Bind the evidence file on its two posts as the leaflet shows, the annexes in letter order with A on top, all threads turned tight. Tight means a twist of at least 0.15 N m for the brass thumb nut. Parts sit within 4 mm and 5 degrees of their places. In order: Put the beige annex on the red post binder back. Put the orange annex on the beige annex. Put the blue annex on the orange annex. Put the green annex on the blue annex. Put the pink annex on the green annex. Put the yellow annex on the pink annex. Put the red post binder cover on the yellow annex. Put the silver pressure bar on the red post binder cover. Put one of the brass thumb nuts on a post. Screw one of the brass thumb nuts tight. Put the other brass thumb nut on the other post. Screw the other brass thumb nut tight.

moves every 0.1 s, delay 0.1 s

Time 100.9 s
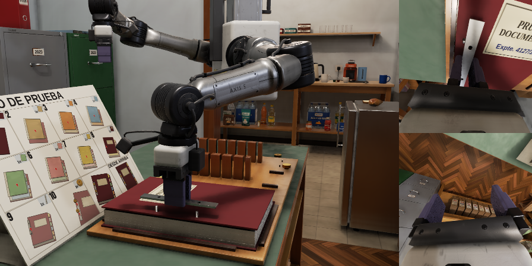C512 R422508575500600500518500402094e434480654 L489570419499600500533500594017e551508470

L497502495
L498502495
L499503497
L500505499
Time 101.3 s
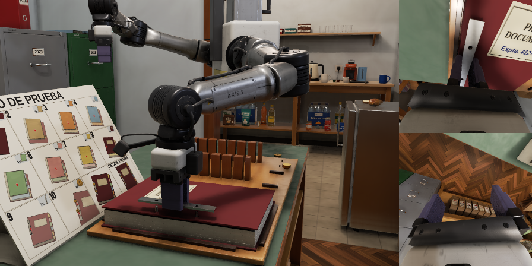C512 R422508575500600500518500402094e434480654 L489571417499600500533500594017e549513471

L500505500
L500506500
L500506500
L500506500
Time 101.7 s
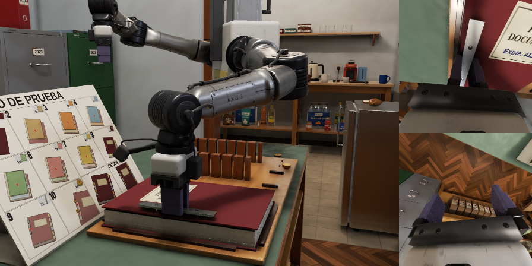C512 R422508575500600500518500402094e434480654 L489573417499600500533500594017e549514471

L500505500
L500506500
L500500500
hold
hold
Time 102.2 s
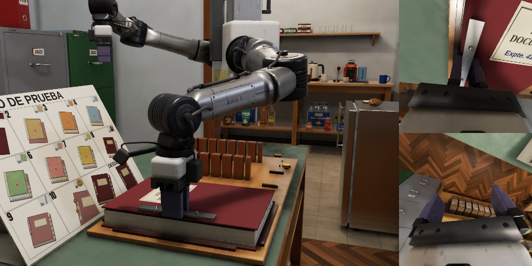C512 R422508575500600500518500402094e434480654 L489574417500600500533500594017e549515471

hold
hold
hold
L500500500500500500513
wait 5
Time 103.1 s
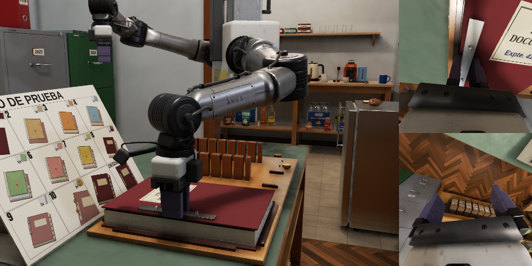C512 R422508575500600500518500402094e434480654 L489574417500600500533500594024e549515471

L500495500500501500500
L500484501500503500500
L500476500500511500500
L501478500500524500500
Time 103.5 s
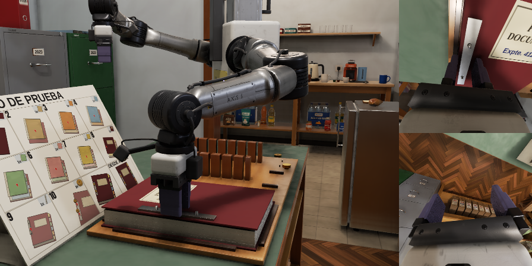C512 R422508575500600500518500402094e434480654 L489572417500600500535500594030e549513471

L501484501500534500506
L501488502500539500500
L501489502500540500500
L501489502500541500500
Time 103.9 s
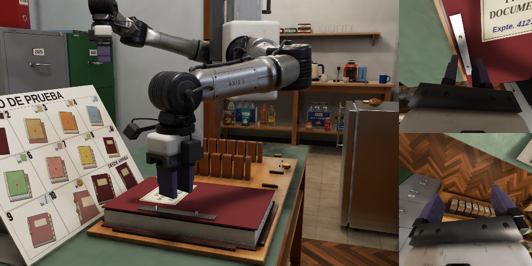C512 R422508575500600500518500402094e434480654 L489564417500600500572500570030e551509470

L502489503500540500500
L503489504500539500500
L504493505500533500500
L504499505500523500500
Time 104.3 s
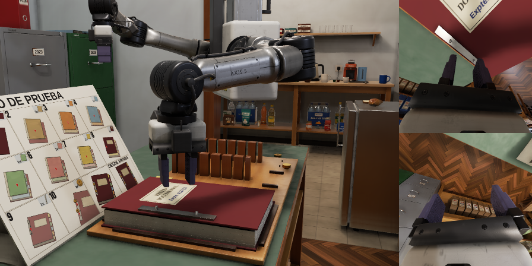C512 R422508575500600500518500402094e434480654 L490559419500600500598500518036e553504470

L503504505500514500500
L502504504500507500500
L501502502500503500500
hold
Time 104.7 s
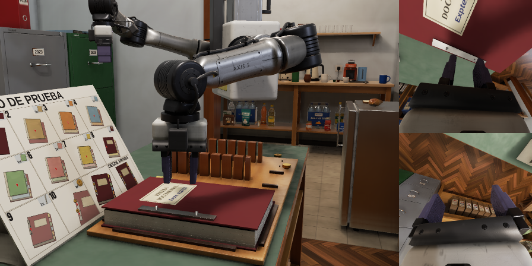C512 R422508575500600500518500402094e434480654 L491560421500600500600500494036e554499471

hold
hold
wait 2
B502499503
B507497510
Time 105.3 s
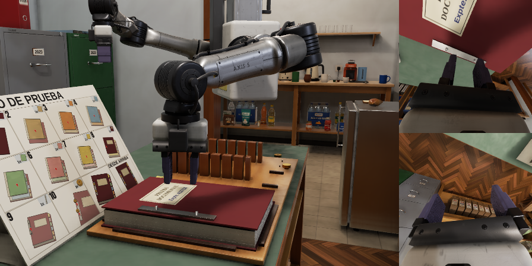C512 R422508575500600500518500402094e434480654 L491560421500600500600500493036e554499471

B513493518
B519488527
B525484535
B531481542
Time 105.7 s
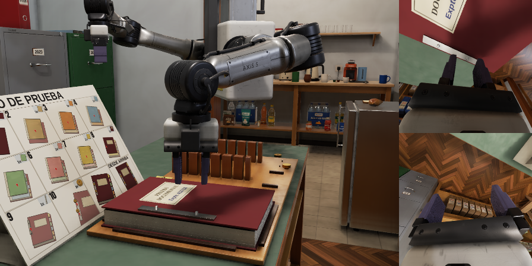C512 R419508570500600500524500403094e427480650 L497560420500600500600500499036e556499473

B536476549
B540471556
B543466561
B545461566
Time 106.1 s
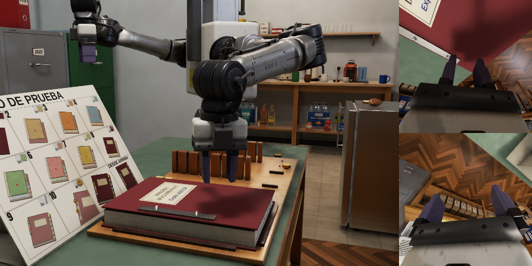C512 R410508559500600500539500408094e408480640 L510560423499600500599501514036e561499483

B547456570
B547451574
B546446577
B545442578
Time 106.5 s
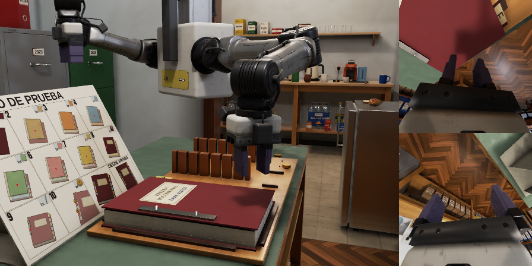C512 R402508547500600500557500418094e383480626 L528560435499600500594501535036e565499503

B542439578
B537438577
L500500501 B533437576
B528437574
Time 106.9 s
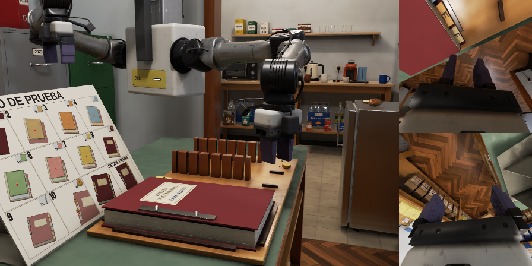C512 R396508540500600500574500433094e360480611 L544560459499600500584501555036e565499533

B523439571
B519443567
B515447562
B510451557
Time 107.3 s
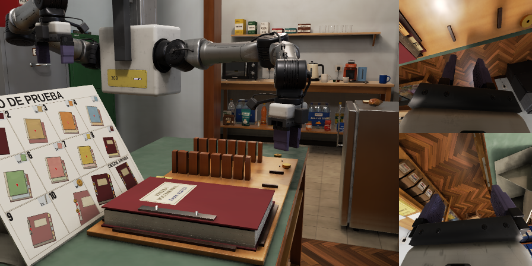C512 R394508538500600500586500450094e344480599 L556560489500600499570501571036e561498566

B507457551
B505464543
B503470536
B501477528
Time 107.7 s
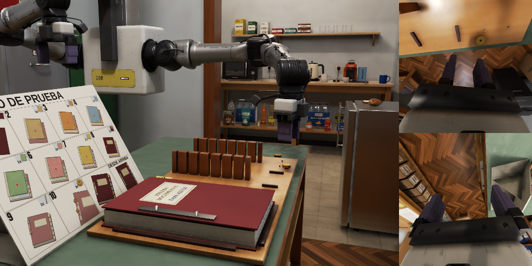C512 R396508539500600500593500463094e336480592 L563560514500600499560501580036e556498592

B500484520
B500491511
hold
hold
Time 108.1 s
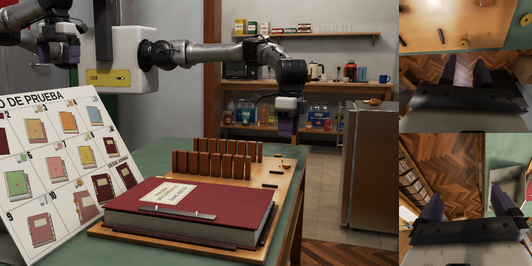C512 R397508540500600500595500467094e334480589 L565560524500600500555501583036e553498603

hold
hold
hold
hold
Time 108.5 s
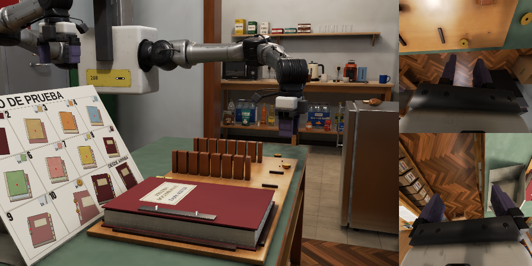C512 R397508540500600500594500467094e334480589 L565560524500600500555500583036e553498603

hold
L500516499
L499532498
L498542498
